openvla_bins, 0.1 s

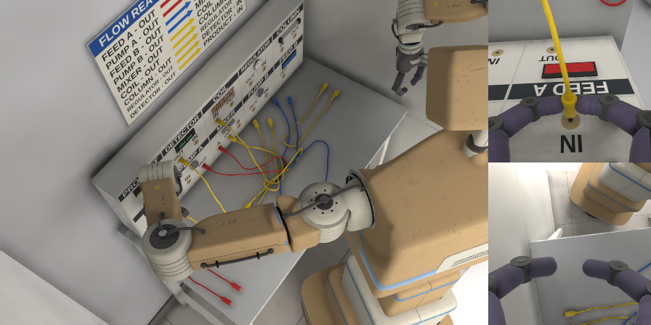R 462 -208 1414, 23 61 76, -73 62 -29, 22, tips 0 -20 130, 0 19 130. L -236 102 1378, -25 24 94, -62 70 -34, 8, tips 0 12 130, 0 -12 130. Base. Camera 1390, -9 -50 -86

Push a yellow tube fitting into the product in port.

128 128 128 128 128 128 46 128 128 128 128 128 128 126 126 129 128 128 128 0 128 128 128 128 128 128 128 128 128
